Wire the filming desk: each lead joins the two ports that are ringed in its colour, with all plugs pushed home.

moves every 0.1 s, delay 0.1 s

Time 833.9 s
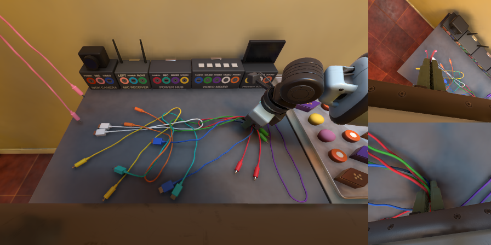C555 R550602319485598516570499571006e625539273 L407503326488598517586501552003e381491260 E500555

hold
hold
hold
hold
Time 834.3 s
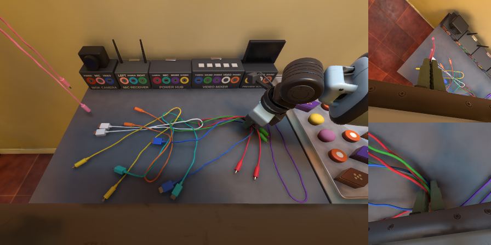C555 R550602319485598516570499571006e625539273 L407503326488598517586501552003e381491260 E500555

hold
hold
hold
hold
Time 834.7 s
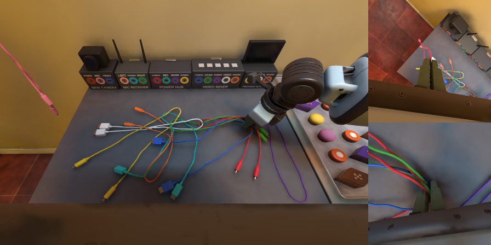C555 R550602319485598516570499571006e625539273 L407503326488598517586501552003e381491260 E500555

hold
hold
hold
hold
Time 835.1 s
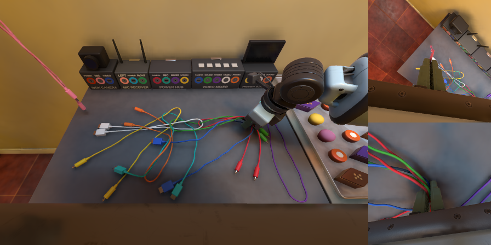C555 R550602319485598516570499571006e625539273 L407503326488598517586501552003e381491260 E500555

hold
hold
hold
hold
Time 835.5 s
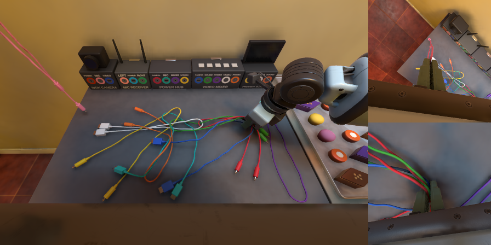C555 R550602319485598516570499571006e625539273 L407503326488598517586501552003e381491260 E500555

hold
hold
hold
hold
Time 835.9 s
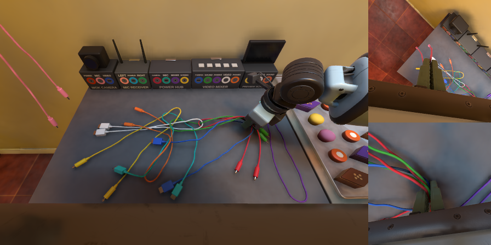C555 R550602319485598516570499571006e625539273 L407503326488598517586501552003e381491260 E500555

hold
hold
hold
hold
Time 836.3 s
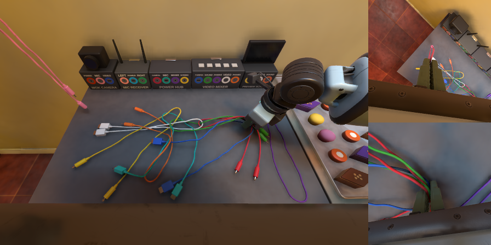C555 R550602319485598516570499571006e625539273 L407503326488598517586501552003e381491260 E500555

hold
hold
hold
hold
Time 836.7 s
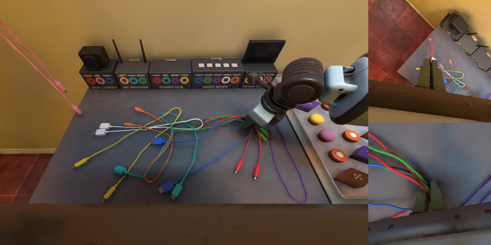C555 R550602319485598516570499571006e625539273 L407503326488598517586501552003e381491260 E500555

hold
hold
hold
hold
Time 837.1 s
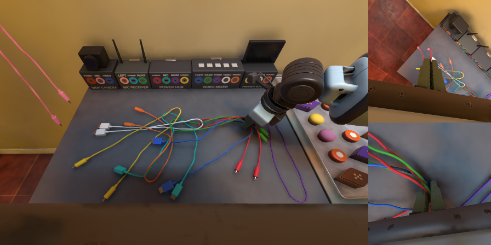C555 R550602319485598516570499571006e625539273 L407503326488598517586501552003e381491260 E500555

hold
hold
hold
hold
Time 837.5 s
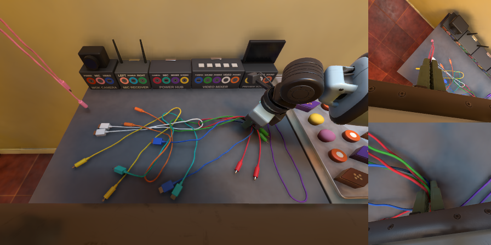C555 R550602319485598516570499571006e625539273 L407503326488598517586501552003e381491260 E500555

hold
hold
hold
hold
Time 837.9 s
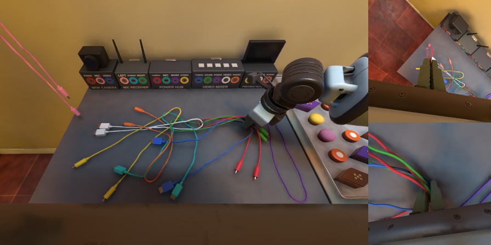C555 R550602319485598516570499571006e625539273 L407503326488598517586501552003e381491260 E500555

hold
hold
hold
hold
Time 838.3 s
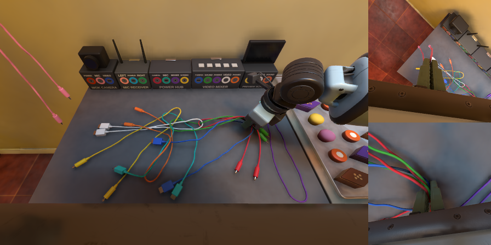C555 R550602319485598516570499571006e625539273 L407503326488598517586501552003e381491260 E500555

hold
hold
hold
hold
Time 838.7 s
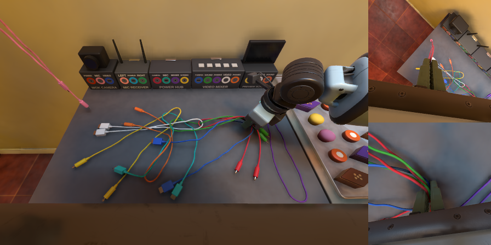C555 R550602319485598516570499571006e625539273 L407503326488598517586501552003e381491260 E500555

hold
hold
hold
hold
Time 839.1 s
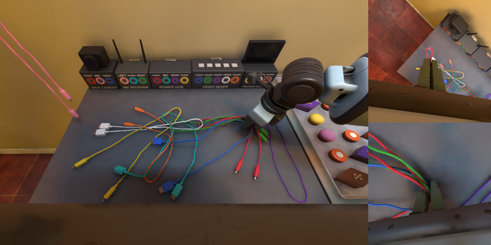C555 R550602319485598516570499571006e625539273 L407503326488598517586501552003e381491260 E500555

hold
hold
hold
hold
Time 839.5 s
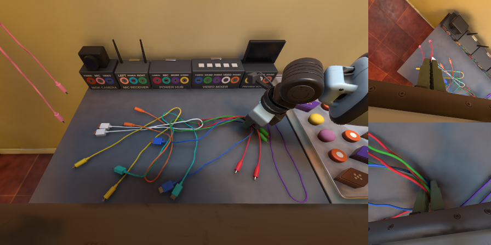C555 R550602319485598516570499571006e625539273 L407503326488598517586501552003e381491260 E500555

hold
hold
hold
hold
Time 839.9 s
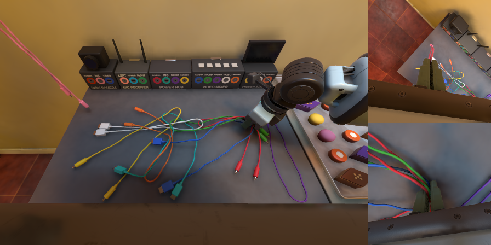C555 R550602319485598516570499571006e625539273 L407503326488598517586501552003e381491260 E500555

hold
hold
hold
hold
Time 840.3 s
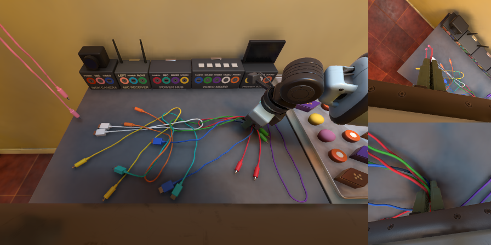C555 R550602319485598516570499571006e625539273 L407503326488598517586501552003e381491260 E500555

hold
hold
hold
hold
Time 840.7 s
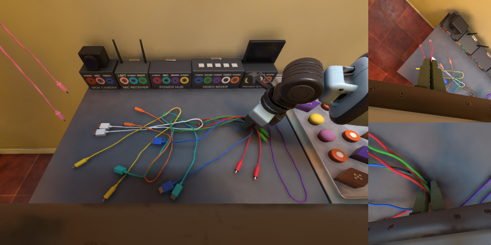C555 R550602319485598516570499571006e625539273 L407503326488598517586501552003e381491260 E500555

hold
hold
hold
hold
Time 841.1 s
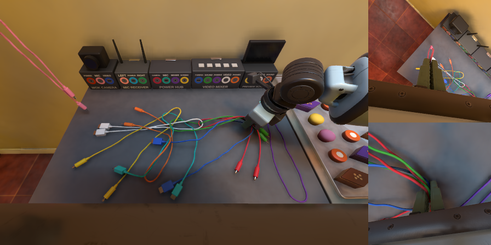C555 R550602319485598516570499571006e625539273 L407503326488598517586501552003e381491260 E500555

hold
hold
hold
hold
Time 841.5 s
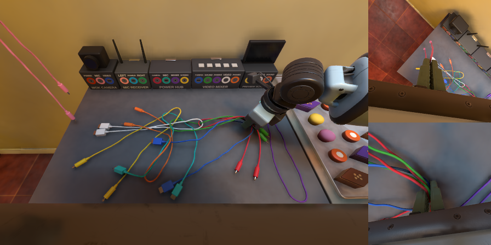C555 R550602319485598516570499571006e625539273 L407503326488598517586501552003e381491260 E500555

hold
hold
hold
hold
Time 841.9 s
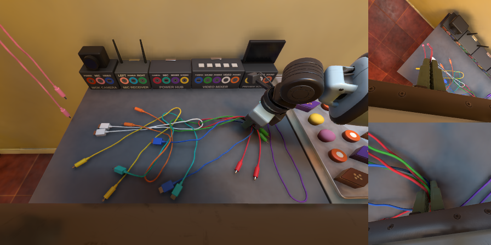C555 R550602319485598516570499571006e625539273 L407503326488598517586501552003e381491260 E500555

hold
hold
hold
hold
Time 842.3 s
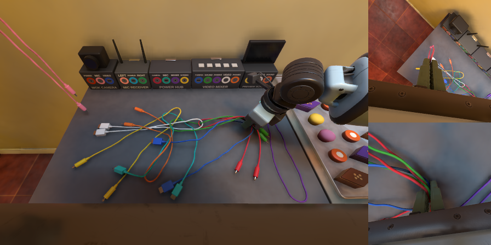C555 R550602319485598516570499571006e625539273 L407503326488598517586501552003e381491260 E500555

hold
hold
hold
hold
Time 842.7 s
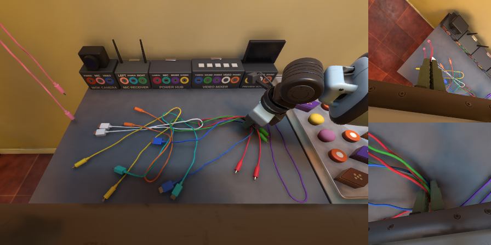C555 R550602319485598516570499571006e625539273 L407503326488598517586501552003e381491260 E500555

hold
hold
L506500506500499500500
L512500512
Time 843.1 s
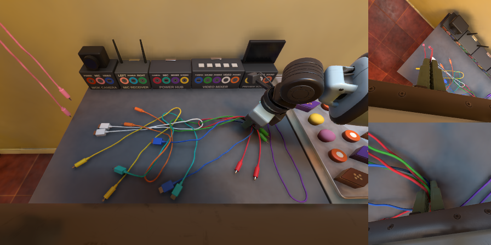C555 R550602319485598516570499571006e625539273 L409503328488598517585501552003e382490261 E500555

L517499517501498501500
L519499520501498501500
L520498521501497500500
L520499521501497500500
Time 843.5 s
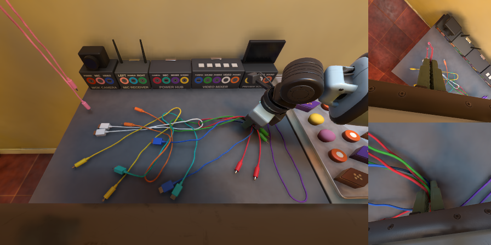C555 R550602319485598516570499571006e625539273 L416502335487598518584501555003e390488267 E500555

L520499521501498501500
L520499521501498501500
L520503520501498501500
L517507518501498501500
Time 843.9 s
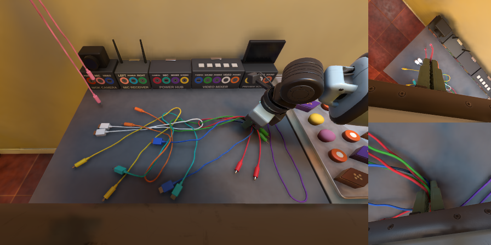C555 R550602319485598516570499571006e625539273 L424502344485597518582502558003e401487274 E500555

L511512512
L504515505501499500500
L499517499e487505496
L496519496500500499500e483506495
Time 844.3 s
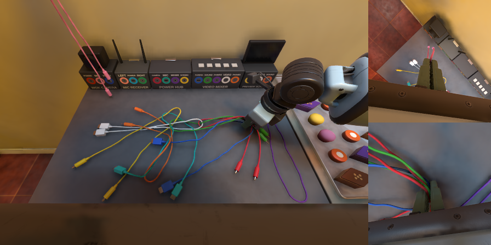C555 R550602319485598516570499571006e625539273 L427508347484597519581501559003e401489276 E500555

L493522493e479509494
L490524491499500499500e476512493
R500500500500501500500 L487523489498500499500e476512491
L486521487498500498500
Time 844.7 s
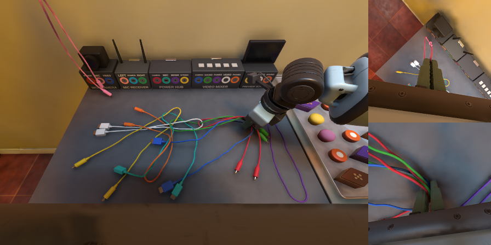C555 R550602319485598516571499571006e625539273 L423518343486597518581501559003e392493273 E500555

L486521486497500498500
L486522486497500498500
L488522485497500499500
L490522483497500499500
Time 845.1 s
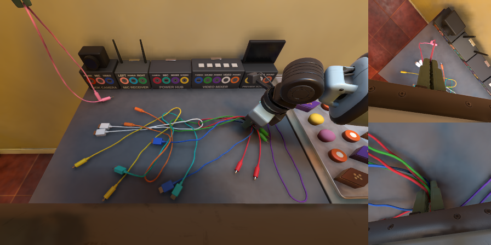C555 R550602319485598516571500570006e625539273 L417528337488598514581501559003e382498269 E500555

L493521481497500498500
L495520480497500498500
L497519479497500498500
L498520479497500498500e484510486
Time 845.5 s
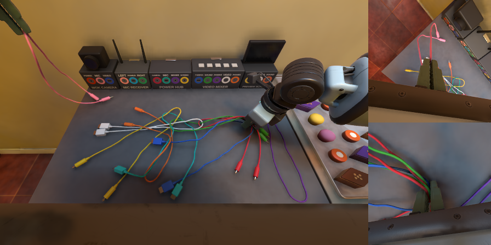C555 R550602319485598516571500570006e625539273 L415537327491599510581501559003e375504264 E500555

L498520479497500497500e485509486
L498520478497500497500
L498520478497500498500
L498520479497500498500
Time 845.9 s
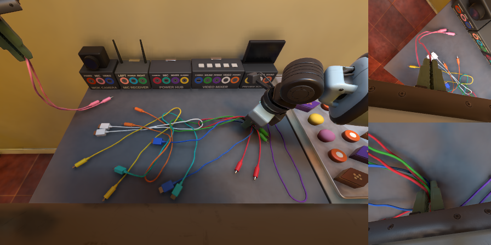C555 R550602319485598516571499570006e625539273 L414546318495600506581501559003e369509258 E500555

L498520479497500498500
L498520479497500498500
L497520479497500498500
L498519479497500498500
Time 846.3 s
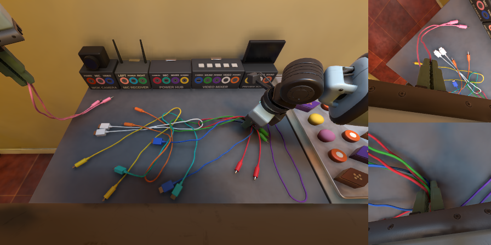C555 R550602319485598516571500570006e625539273 L413554310497600502581501559003e363514252 E500555

L498517481497500498500
L499514485
L499508492499500499500
hold
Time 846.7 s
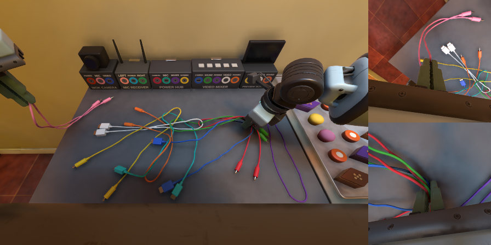C555 R550602319485598516571499570006e625539273 L412560303500600500581501559003e360518248 E500555

hold
hold
hold
hold
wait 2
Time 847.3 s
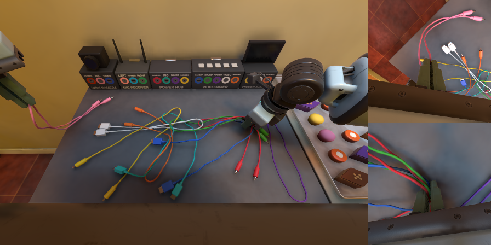C555 R550602319485598516571499570006e625539273 L412560303500600499581501559003e360519248 E500555

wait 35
L502505493498501499500
L503511485495503498500
L504518477493505496500e494508490
L504523471491506494500e493511487
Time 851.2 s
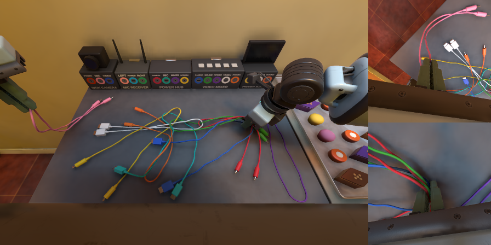C555 R550602319485598516571499570006e625539273 L413563299502600495583502556003e359521246 E500555

L505525468490506494500e493513487
L505526467490506494500e493513486
L505525467491506494500e493514485
L505526468492505495500
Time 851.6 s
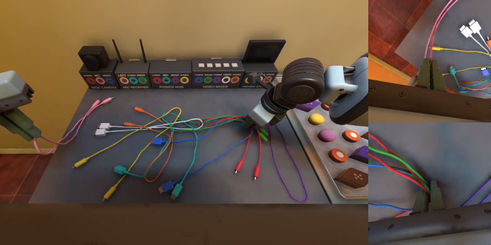C555 R550602319485598516571499570006e625539273 L415573285510598480588501548003e356526240 E500555

L503528469493504496500
L501528471495502498500
L500529472497501498500
L499529473498500499500
